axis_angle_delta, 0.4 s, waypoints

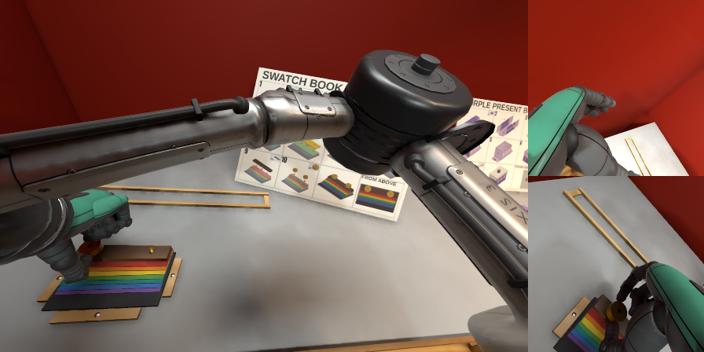R 472 125 25, 0 -1 -100, 100 -2 0, 16, tips 17 25 106, 18 68 108, 7 44 64, -10 42 57, -22 41 52. L 239 329 386, 79 -49 -36, -48 -87 10, 96, tips 15 12 123, 21 -106 124, 4 -106 125, -13 -107 122, -28 -104 102. Base. Head -20 14. Camera 260 -32 302, 75 -33 -58, -32 -94 13

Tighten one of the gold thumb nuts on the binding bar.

right position: 0.1 0.2 -0.1; rotation: 0.00 0.01 1.00 49.3; gripper: 1.6; thumb: 0.0 0.1 0.0; index: 0.0 -0.1 0.0; middle: 0.0 0.0 0.9; ring: 0.0 0.0 0.5; little: 0.1 -0.1 0.6
left position: -0.1 0.0 0.0; rotation: 0.22 -0.64 0.73 0.1
base: 0.0 0.0 0.0
head: 0.2 0.0
